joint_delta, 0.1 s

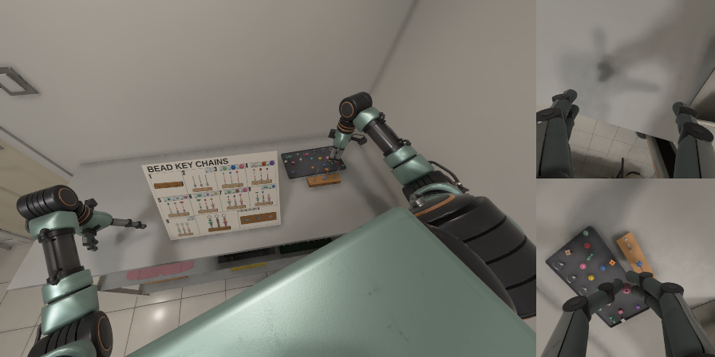R joints 12 54 96 55 -105 -130, 452 -495 934, 0 0 -100, -71 71 -1, 6, tips 0 -12 145, 12 8 146, -12 14 147. L joints 23 17 90 17 -113 90, 522 340 876, 0 0 -100, 0 -100 0, 126, tips 0 75 145, 12 -74 147, -12 -74 147. Torso joints 734. Base. Camera 119 -33 1486, 52 -26 -81, -44 -90 0

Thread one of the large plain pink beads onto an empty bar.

R395635537628602555497t500502499i500501500m500497499 L501499498499501499500 B500500500
